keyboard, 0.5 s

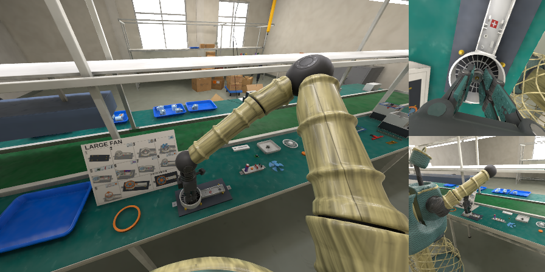R -69 618 372, 0 100 0, 31 0 -95, 20. Head -10 36. Camera 658, 0 58 81, 100 0 0

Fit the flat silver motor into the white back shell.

> r1 s1 x8
